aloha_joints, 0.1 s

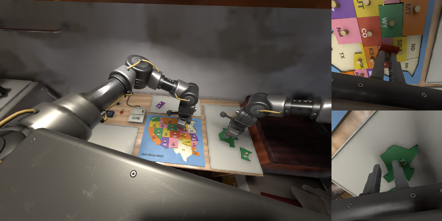R joints 87 34 -123 104 -57 -10 -96, 468 -270 82, 0 0 -100, 96 -29 0, 24. L joints 79 -1 -110 88 -70 -10 82, 447 6 82, 0 0 -100, 99 -13 0, 10. Torso joints 806. Base. Camera 119 19 729, 53 15 -83, 27 -96 0
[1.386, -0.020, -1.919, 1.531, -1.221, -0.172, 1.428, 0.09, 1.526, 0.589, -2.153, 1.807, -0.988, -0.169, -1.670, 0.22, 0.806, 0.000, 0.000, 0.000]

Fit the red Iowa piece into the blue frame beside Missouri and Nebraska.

[1.341, -0.138, -1.880, 1.320, -1.248, -0.152, 1.658, 0.00, 1.518, 0.626, -2.171, 1.742, -0.958, -0.142, -1.828, 0.22, 0.805, 0.000, 0.000, 0.000]
